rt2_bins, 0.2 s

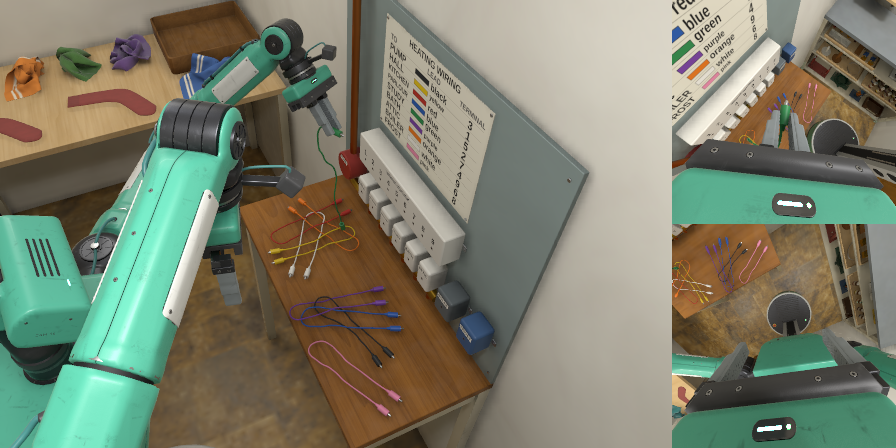R 348 6 1533, 0 0 -100, 0 -100 0, 110. L 556 483 1356, 42 -45 -79, -73 -69 1, 13. Base. Camera 417 -467 2110, 10 66 -74, 99 -16 -1

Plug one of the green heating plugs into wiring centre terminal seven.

0 128 128 128 128 128 128 0 132 142 130 128 128 120 255 128 128 128
